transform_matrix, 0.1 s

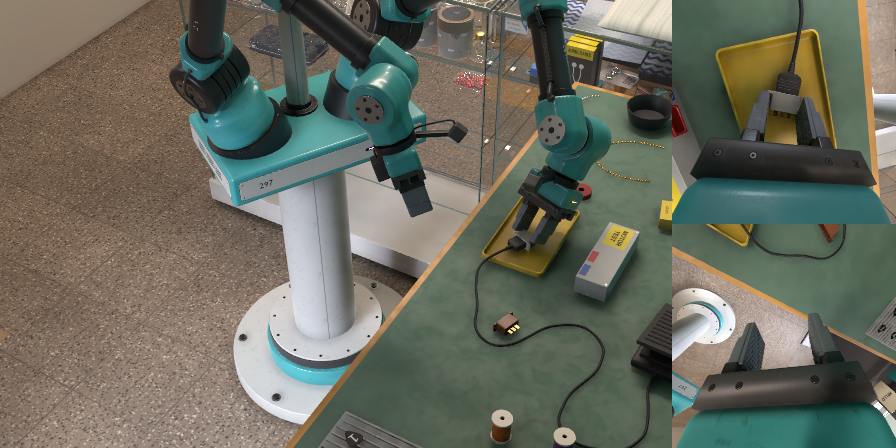R 646 -64 180, 30 18 -94, 91 -34 22, 56. L 670 157 27, 11 -57 -82, -98 -18 -1, 35. Camera 1705 -646 1183, -70 29 -66, 43 90 -6
right matrix: 0.276 0.915 0.296 0.646 0.923 -0.338 0.184 -0.064 0.269 0.222 -0.937 0.180; gripper: 0.056
left matrix: 0.140 -0.984 0.111 0.670 -0.803 -0.179 -0.568 0.157 0.579 -0.009 -0.815 0.027; gripper: 0.035

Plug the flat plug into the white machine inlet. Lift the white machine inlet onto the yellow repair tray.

right matrix: 0.276 0.914 0.296 0.646 0.923 -0.338 0.184 -0.064 0.269 0.222 -0.937 0.180
left matrix: 0.140 -0.984 0.111 0.670 -0.804 -0.179 -0.567 0.157 0.577 -0.010 -0.816 0.026; gripper: 0.054
